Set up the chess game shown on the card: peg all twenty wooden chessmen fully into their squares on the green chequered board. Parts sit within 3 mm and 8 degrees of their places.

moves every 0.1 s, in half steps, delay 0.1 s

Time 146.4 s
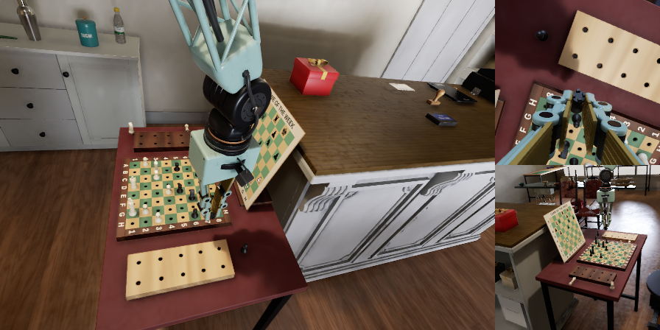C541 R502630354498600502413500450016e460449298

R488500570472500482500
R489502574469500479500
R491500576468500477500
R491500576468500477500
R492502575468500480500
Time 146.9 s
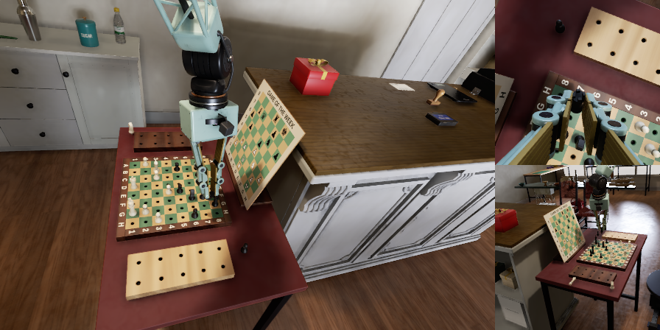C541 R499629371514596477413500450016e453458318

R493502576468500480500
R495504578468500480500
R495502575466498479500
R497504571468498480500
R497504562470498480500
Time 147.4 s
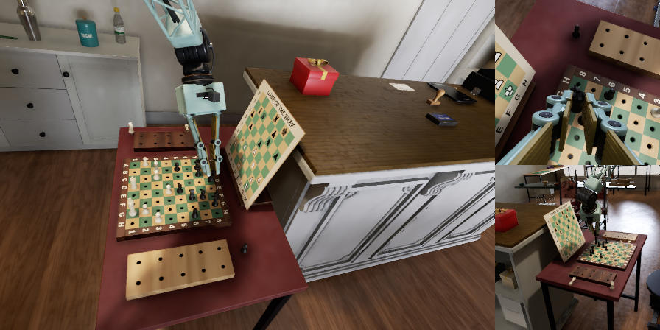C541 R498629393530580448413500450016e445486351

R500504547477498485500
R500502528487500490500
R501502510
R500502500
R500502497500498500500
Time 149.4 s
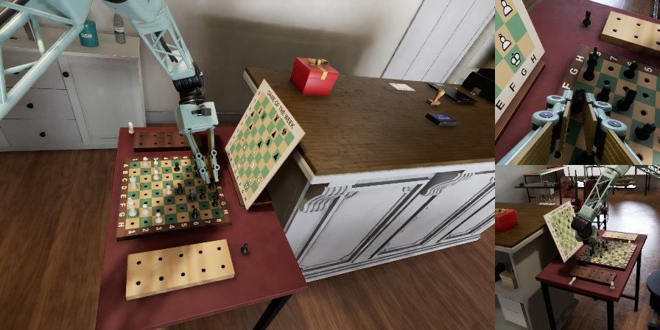C541 R498649401536570438413500450016e444511368

R500518500
hold
hold
R500506500504500502510
R500504500501500502509
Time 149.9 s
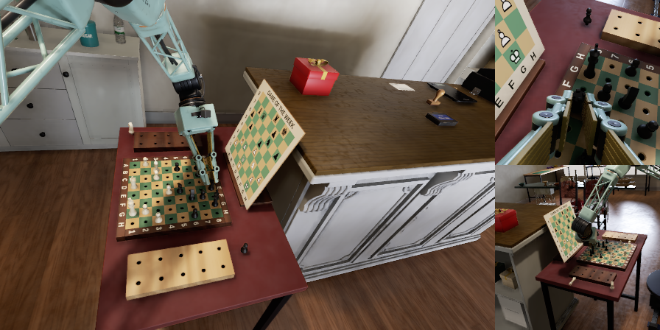C541 R498651400536570438413500450016e444512369

R500502500501500502500
R500498500
R500478500
R502462499503500500500
R507438486505500503500
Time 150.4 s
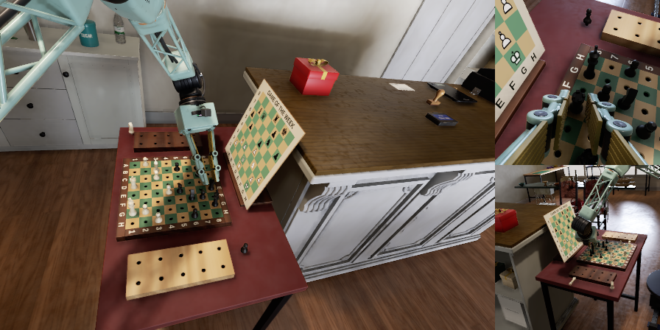C541 R498649401536571439413500450025e444511368

R515422472509500505505
R528430450516500510500
R538452434523500515500
R547474419527500519500
R549488415530500520500
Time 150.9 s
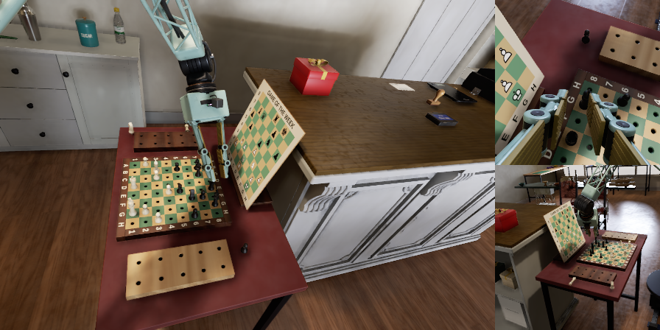C541 R506633386529583452414501449030e450483346

R549498412530500520500
R549500412530500520500
R550504414530500520500
R550508414530500520500
R550516414530500520500
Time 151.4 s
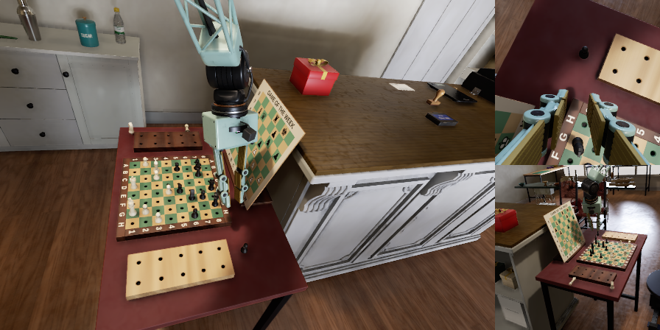C541 R519634363514596477415500448030e464464319

R549524415528500518500
R545534420526500515500
R537542432522500513500
R525542453516500510500
R517536473508500506500
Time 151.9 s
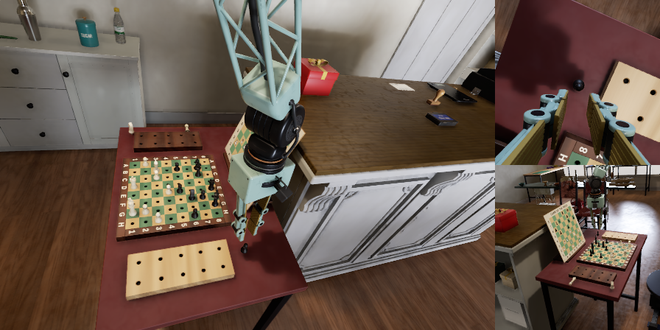C541 R530643344501600499415500448030e480461300

R505520488503500503500
R503508497
hold
hold
R500516500499500498491
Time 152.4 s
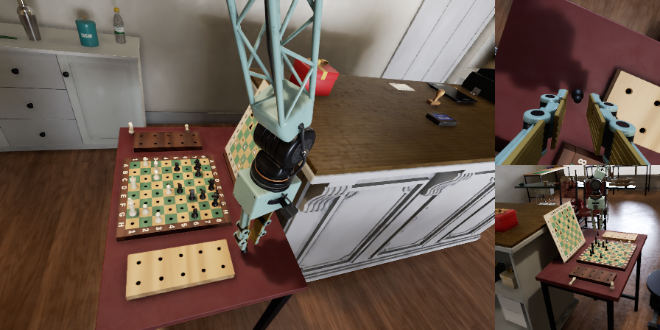C541 R530646343500600500415500448030e483462300

R498532501
R498540501
R500530500
R500514500
hold
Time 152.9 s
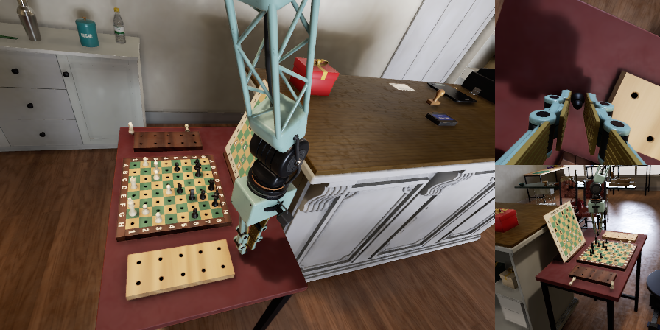C541 R530653343500600500415500448021e486467303

hold
R500500500500500500489
hold
hold
hold
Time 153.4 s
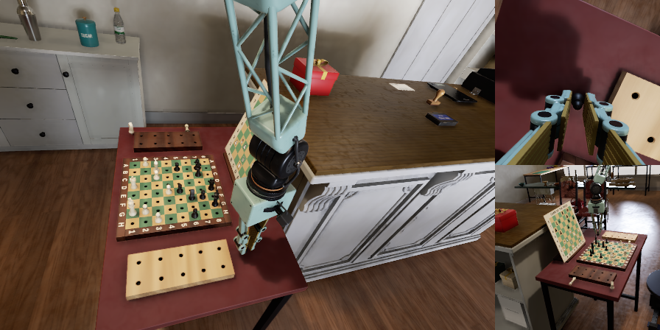C541 R530653343500600500415500448012e486467304

R500496500500500500495
R500480500
R498456504
R491430521500502500504
R484416540
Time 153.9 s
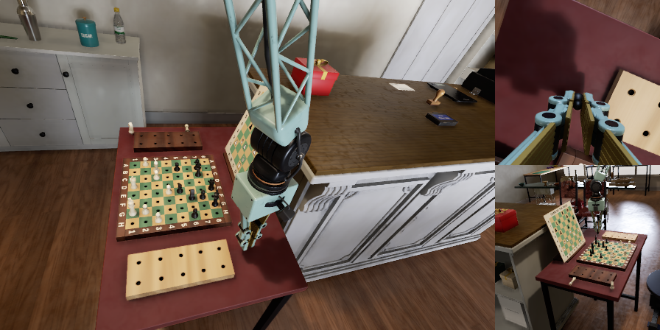C541 R530647344501600500415500448011e484464302

R471424561498504501500
R461440577498506501500
R455460593501508502500
R450474596501508502500
R446490598501508502500
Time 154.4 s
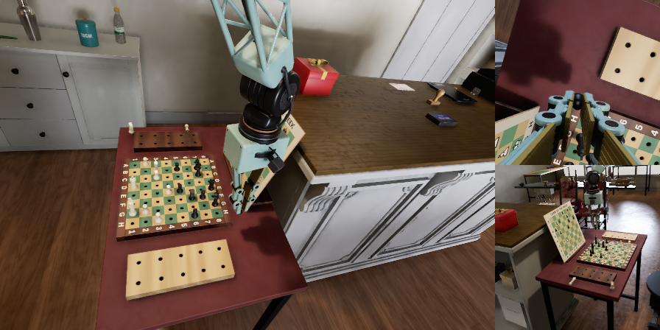C541 R520630365501600499412500453011e468458306

R442496599501508502500
R439500595504508502500
R438502594504508502500
R435502591504508502500
R434502592504508502500
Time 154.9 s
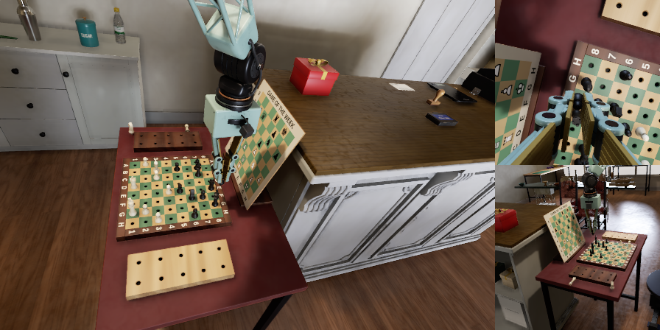C541 R504630390501600498408500460011e459462319

R432500591504508502500
R430502588504508502500
R429502586503508500500
R428504582503508500500
R428512579504508502500
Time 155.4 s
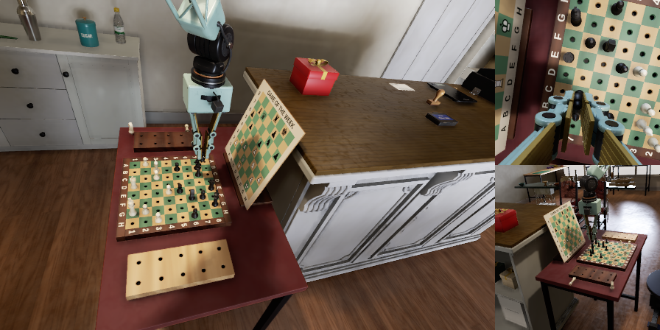C541 R488630411501600498406501467011e451467329

R431518573504508502500
R447522555503506503500
R464522535
R484512516
R495504504
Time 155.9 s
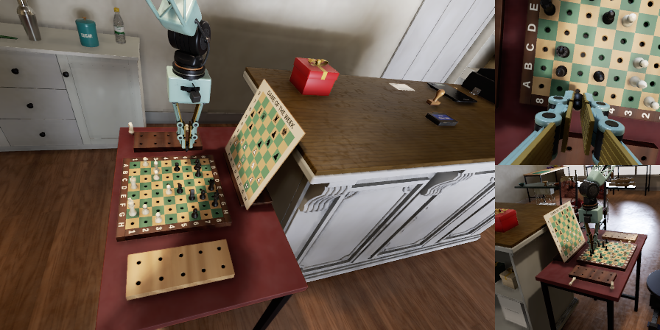C541 R473634425501600499404500471011e443474341

hold
hold
R502520499
R503540500
R503562500
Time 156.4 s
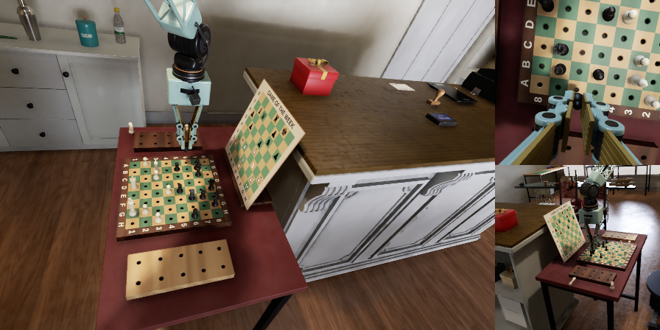C541 R474637425500600500404500471011e444474341

R502564499502502499500
R502554499
R500536500502500499500
R500524500
R500524500
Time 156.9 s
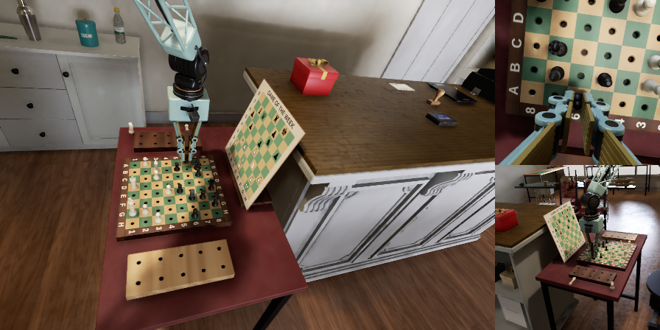C541 R474650425500600500404500472011e446481347

R500518500
hold
hold
R500508500500500500510
R500504500500500500509
hold
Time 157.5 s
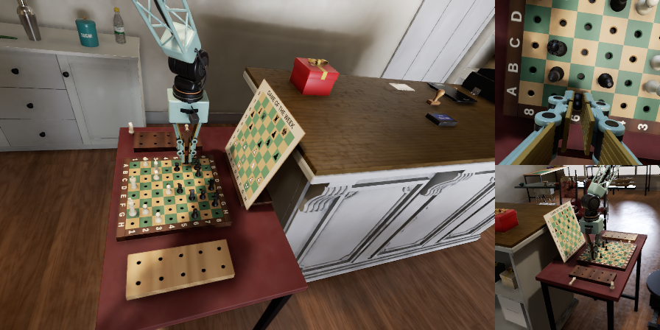C541 R474652425500600500404500472021e446482348

R500494500
R500478500
R500464500
R501458504497500500500
R502466512493500498500
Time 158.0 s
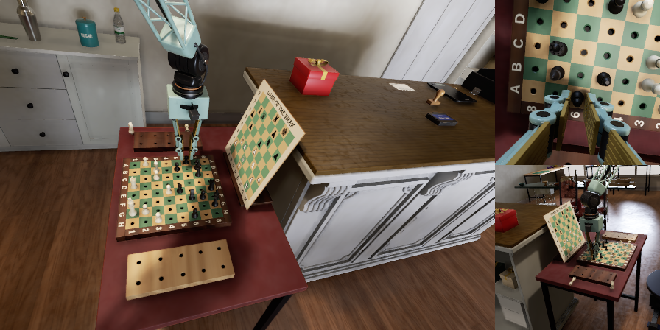C541 R474646425500600500404500472020e446480346

R501478526483500496500
R501490538474502493506
R503502550465502490500
R502506553464502488500
R500510550467500489500
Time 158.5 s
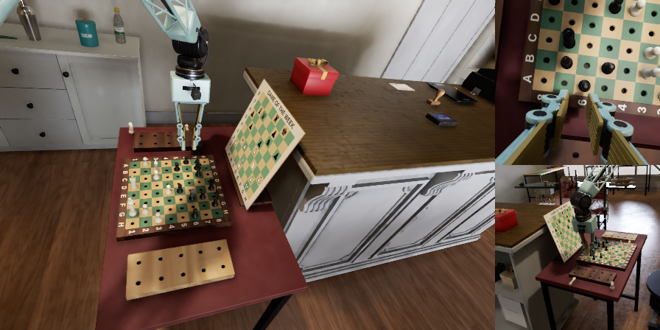C541 R475642435506597477404499473026e442496359

R502512546467500489500
R502518543470500489500
R501524538474502491500
R501524533477502491500
R502526527481500493500
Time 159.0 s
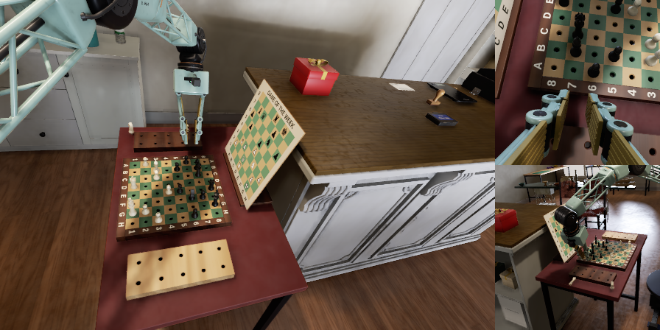C541 R475645445511589455403499474026e440523375

R500526521485500494500
R501516510491500495500
hold
R499502498
R500502500500498500500
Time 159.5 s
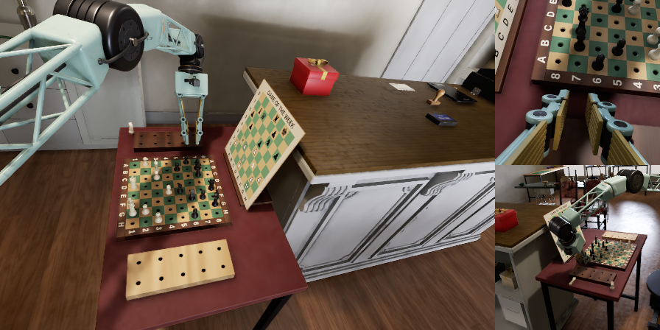C541 R475649449514584447403500475026e439544383

hold
hold
B501500500
B508500500
B520500500
B535501500
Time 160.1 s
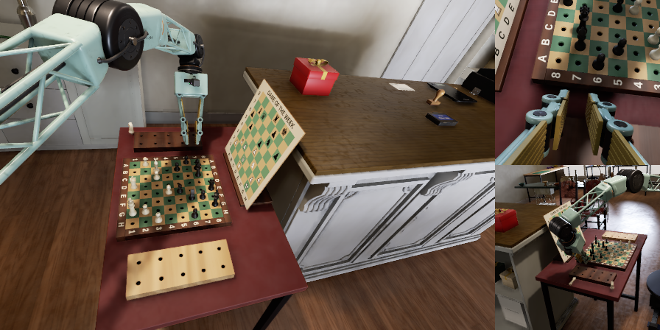C541 R475649451514584448403500474026e438544386

B547501500
B555500501
B557500501
B553501500
B546501500
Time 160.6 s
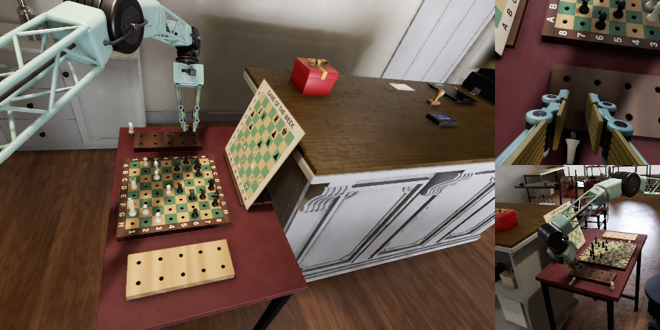C541 R468649473514584448404500474026e431544407

B535500500
B521500500
hold
hold
hold
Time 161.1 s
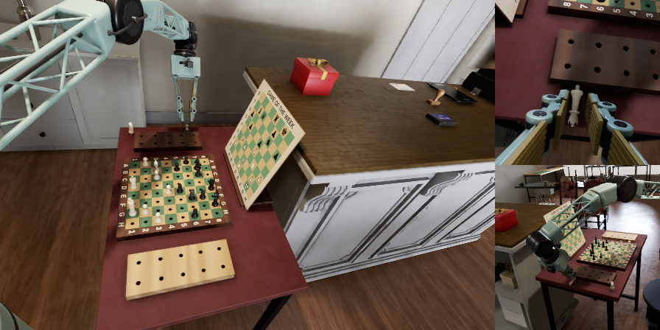C541 R463649488515583447403500474026e427545423

hold
hold
R502518499
R502534499
R502538499
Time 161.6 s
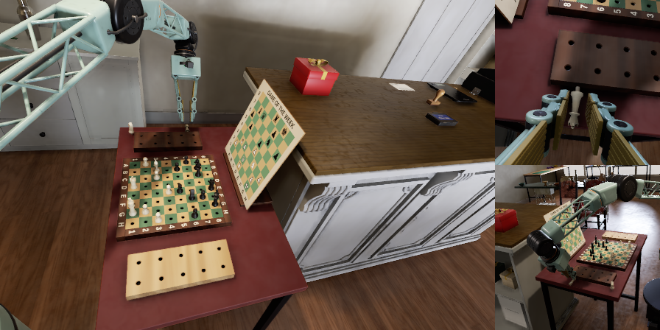C541 R463651488514584447403500474026e427546422

R502528499
R500522500
R500520500
R500512500
R500504500
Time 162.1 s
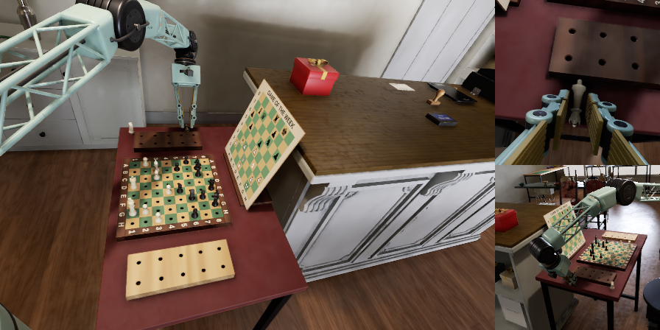C541 R464658488514584447403500474026e427549423

hold
R500500500501500502486
hold
hold
hold
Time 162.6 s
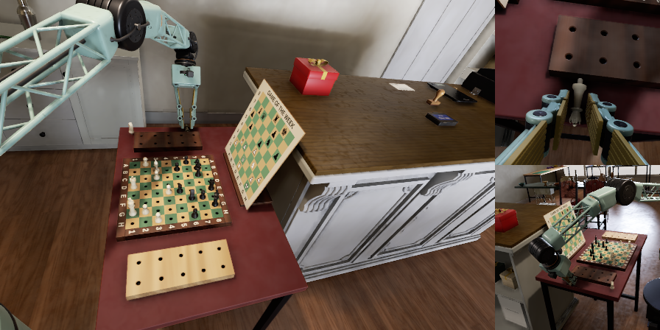C541 R464658488514584448403500474026e428549423

hold
hold
hold
hold
R500488500500500500493
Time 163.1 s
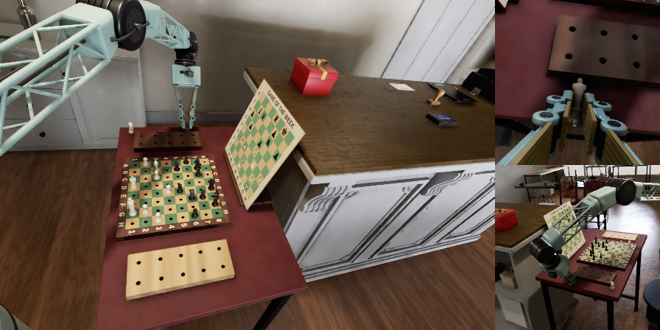C541 R464658488514584448403500474015e428549423

R500468500
R499442496503500500500
R498422486506498500500
R498416478510494502500
R498436470515492506500
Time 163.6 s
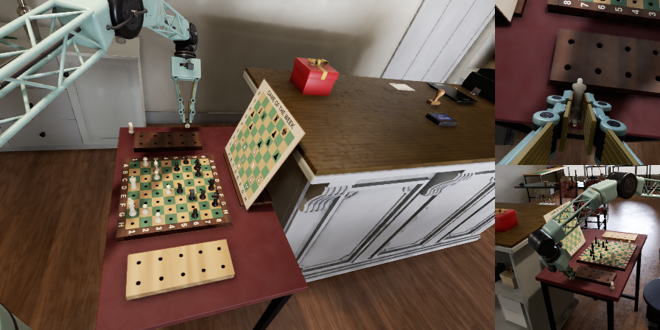C541 R463648486514585449404500473014e427538420

R496458464516490507500
R495468460518490509500
R494470458521490509500
R496474451523488509500
R495480444525486511500
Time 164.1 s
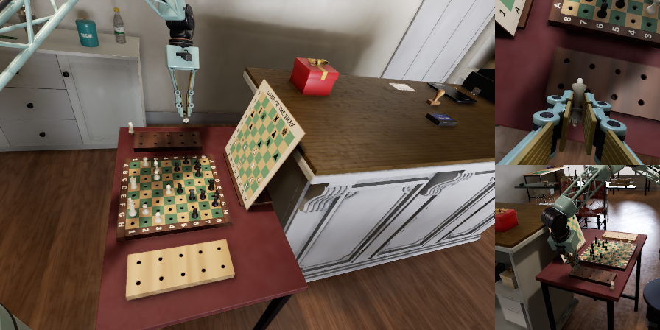C541 R462636475514593466407500463014e426498401

R493484438527486514500
R493488433527484517500
R492490428528482518500
R492496428528482521500
R492498428528482524500
